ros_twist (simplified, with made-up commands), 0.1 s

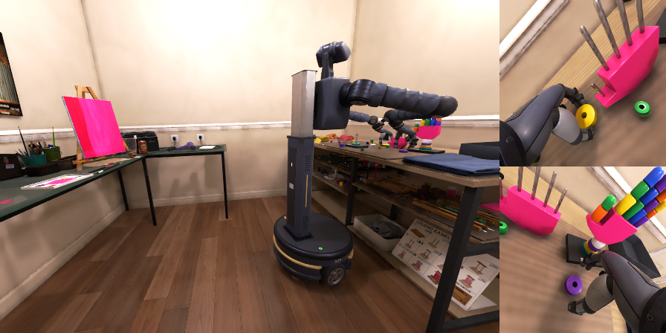R 543 -171 832, 4 -2 -100, 90 -43 5, 76, tips 15 1 124, 24 92 126, 6 93 125, -10 41 66, -22 39 60. L 727 69 805, 5 -2 -100, -90 44 -5, 48, tips 15 -16 124, 23 -79 125, 6 -79 125, -10 -40 66, -21 -39 59. Base. Camera -759 -943 1009, 31 92 -24, 95 -32 -3

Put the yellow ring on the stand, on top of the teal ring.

right_twist: {linear: {x: 0.000, y: 0.000, z: 0.000}, angular: {x: 0.00, y: 0.00, z: 0.00}}
right_gripper: {position: 0.076}
right_thumb: {thumb_x: 0.000, thumb_y: 0.000, thumb_z: 0.000}
right_index: {index_x: 0.000, index_y: 0.000, index_z: 0.000}
right_middle: {middle_x: 0.000, middle_y: 0.000, middle_z: 0.000}
right_ring: {ring_x: 0.000, ring_y: 0.000, ring_z: 0.000}
right_little: {little_x: 0.000, little_y: 0.000, little_z: 0.000}
left_twist: {linear: {x: 0.000, y: 0.000, z: 0.000}, angular: {x: 0.00, y: 0.00, z: 0.00}}
left_gripper: {position: 0.033}
left_thumb: {thumb_x: 0.000, thumb_y: 0.033, thumb_z: -0.002}
left_index: {index_x: 0.000, index_y: -0.033, index_z: 0.007}
left_middle: {middle_x: 0.010, middle_y: -0.028, middle_z: -0.003}
left_ring: {ring_x: 0.000, ring_y: 0.000, ring_z: 0.000}
left_little: {little_x: 0.000, little_y: 0.000, little_z: 0.000}
cmd_vel: {linear: {x: 0.000, y: 0.000}, angular: {z: 0.00}}
